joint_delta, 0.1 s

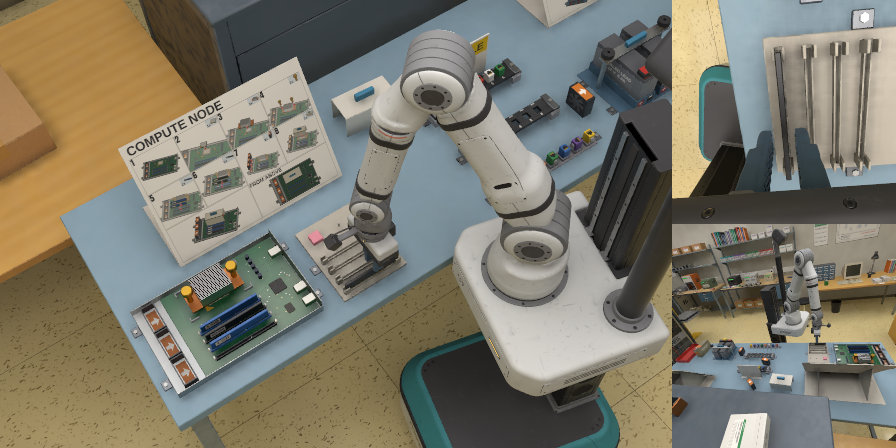R joints 32 23 146 0 11 -46, 313 -156 71, 0 0 -100, 25 -97 0, 19. Torso joints 585. Base. Camera 578 657 1558, -13 -52 -84, -94 33 -6

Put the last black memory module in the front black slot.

R500528497500476500500 B500500500
